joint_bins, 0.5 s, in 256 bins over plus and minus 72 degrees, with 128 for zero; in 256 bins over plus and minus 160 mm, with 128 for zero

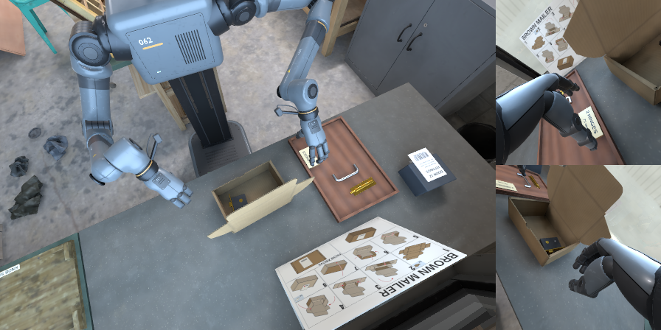R joints 13 32 -6 118 -136 85 172, 491 -123 969, 0 -1 -100, 82 57 0, 23, tips 17 27 123, 25 67 125, 6 67 125, -14 67 121. L joints -16 83 -17 134 26 -54 70, 456 336 915, 0 0 -100, -99 -15 0, 96, tips 17 13 122, 29 -106 124, 6 -107 125, -18 -107 121. Torso joints 692. Base. Camera 770 67 1690, -38 5 -92, 30 95 -7

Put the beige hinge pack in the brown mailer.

128 128 128 128 128 128 128 63 128 128 128 128 128 128 128 128 128 128 128 128 124 120 122 116 118 141 123 255 128 128 128 128 128 128 128 128 128 128 128 128 128 128 128 128
